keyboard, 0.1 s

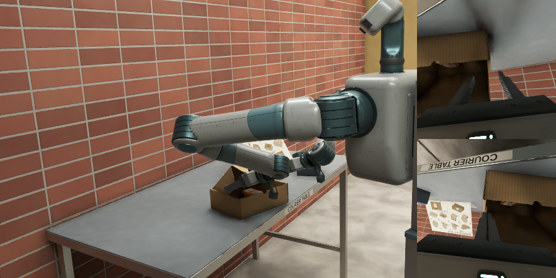R 264 498 1676, -53 46 72, -81 -3 -58, 2. L 72 497 1533, -54 45 71, -78 3 -62, 70. Base. Camera 624, -1 20 98, 100 6 0

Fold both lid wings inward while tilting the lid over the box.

R> x2 L> d5 r4 s11
